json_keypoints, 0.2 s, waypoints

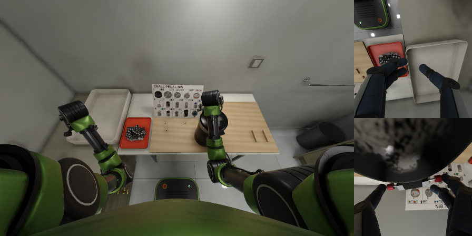R 582 -202 1130, 40 12 -91, -22 97 4, 103, tips 0 -66 145, 12 65 146, -12 44 147. L 404 501 1154, 5 7 -100, 21 98 7, 24, tips 0 22 146, 12 -20 146, -12 -20 147. Base. Head 0 58. Camera 102 1 1762, 53 0 -85, 0 -100 0
{"right": {"points": [534.4, -216.7, 1238.8, 595.3, -262.0, 1127.4, 568.3, -142.1, 1131.7], "thumb": [0.0, -65.9, 145.3], "index": [11.5, 64.6, 146.4], "middle": [-11.5, 43.7, 146.6]}, "left": {"points": [397.8, 492.7, 1273.1, 408.8, 522.2, 1155.2, 399.6, 478.9, 1151.9], "thumb": [0.0, 21.5, 145.7], "index": [11.5, -19.8, 146.3], "middle": [-11.5, -20.1, 146.5]}, "base": [0.0, 0.0, 0.000], "head": [0.000, 1.012]}

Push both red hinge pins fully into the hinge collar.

{"right": {"points": [535.3, -217.3, 1238.5, 592.8, -249.3, 1127.6, 572.7, -156.8, 1130.9], "thumb": [0.0, -40.9, 147.3], "index": [11.5, 46.6, 148.4], "middle": [-11.5, 34.7, 146.6]}, "left": {"points": [397.9, 492.7, 1273.1, 408.8, 521.8, 1155.1, 399.8, 479.2, 1151.9], "thumb": [0.0, 22.3, 145.1], "index": [11.5, -19.2, 146.3], "middle": [-11.5, -19.8, 146.4]}}
